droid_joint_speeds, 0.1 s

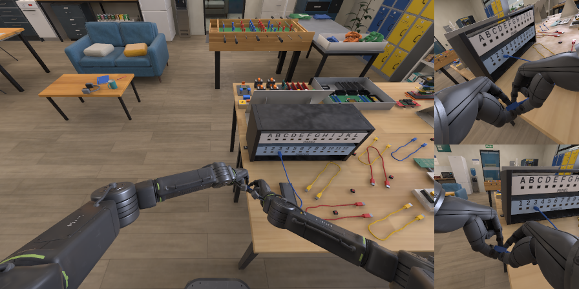R joints 16 45 -60 107 -14 -46 125, 468 -132 93, 32 57 -76, 87 -49 0, 1, tips 12 32 104, 13 54 105, 6 37 54, -8 34 49, -18 34 44. L joints 48 12 -83 78 36 -39 52, 480 -118 95, -17 -30 -94, -87 49 0, 4, tips 14 -27 104, 14 -49 105, 5 -38 53, -9 -36 47, -18 -35 43. Torso joints 923. Base. Head 0 48. Camera 133 -1 741, 67 0 -75, 0 -100 0

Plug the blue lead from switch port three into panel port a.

[0.00, 0.00, 0.00, 0.00, 0.00, 0.00, 0.00, 0.99, 0.000, 0.000, 0.000, 0.000, 0.000, 0.000, 0.000, 0.000, 0.000, 0.000, 0.000, 0.000, 0.000, 0.000, 0.000, 0.00, 0.00, 0.00, 0.00, 0.00, 0.00, 0.00, 0.93, 0.000, 0.000, 0.000, 0.000, 0.000, 0.000, 0.000, 0.000, 0.000, 0.000, 0.000, 0.000, 0.000, 0.000, 0.000, 0.000, 0.000, 0.000, 0.00, 0.00, 0.00]
